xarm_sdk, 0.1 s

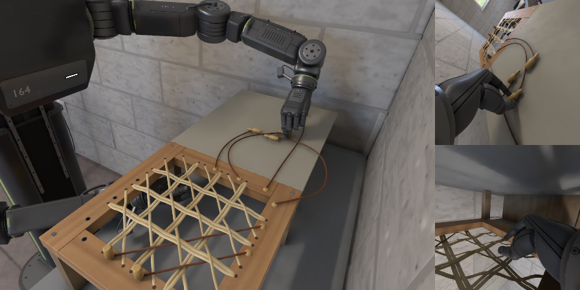R 486 25 860, 75 1 66, 37 82 -44, 6, tips 13 26 105, 13 53 106, 5 37 63, -8 34 56, -18 33 50. L 611 306 901, 10 -1 -99, 5 100 0, 2, tips 13 -28 104, 13 -49 105, 5 -37 56, -8 -34 51, -18 -33 46. Base. Camera 731 -315 1261, -39 73 -56, 87 49 3
right.set_servo_cartesian([486.0, 25.1, 860.2, -33.5, 37.4, -46.4])
right.set_gripper_position(68)
right.move_thumb(12.6, 25.6, 104.8)
right.move_index(12.8, 52.7, 105.6)
right.move_middle(5.1, 36.7, 62.6)
right.move_ring(-8.3, 33.9, 55.6)
right.move_little(-18.2, 32.6, 50.3)
left.set_servo_cartesian([611.0, 306.4, 900.6, -179.9, 5.8, 177.4])
left.set_gripper_position(25)
left.move_thumb(12.7, -28.1, 104.1)
left.move_index(13.2, -49.1, 105.3)
left.move_middle(5.4, -37.0, 56.3)
left.move_ring(-8.2, -33.6, 50.9)
left.move_little(-17.6, -32.9, 46.1)
base.move(0.0, 0.0, 0.0)

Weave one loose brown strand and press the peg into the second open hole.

right.set_gripper_position(72)
right.move_thumb(12.7, 25.4, 104.8)
right.move_index(12.6, 53.3, 105.7)
right.move_middle(5.1, 36.6, 62.5)
right.move_little(-18.0, 32.6, 50.5)
left.set_servo_cartesian([610.8, 305.8, 902.5, -179.9, 5.8, 177.4])
left.set_gripper_position(0)
left.move_thumb(13.7, -37.6, 101.3)
left.move_index(14.6, -40.2, 102.4)
left.move_middle(5.4, -37.0, 54.1)
left.move_ring(-8.2, -33.6, 49.6)
left.move_little(-17.5, -33.4, 44.3)
